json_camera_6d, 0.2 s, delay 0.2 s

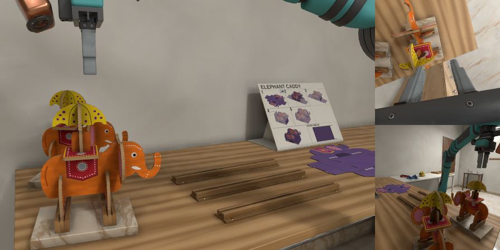R -174 -102 545, -2 98 20, 32 20 -93, 44. Camera 348, 2 -98 -20
{"arm": {"position": [-0.174, -0.102, 0.545], "rotation": [0.948, -0.042, 0.314, 0.316, 0.196, -0.928], "gripper": 0.044}}

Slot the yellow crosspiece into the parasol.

{"done": true}
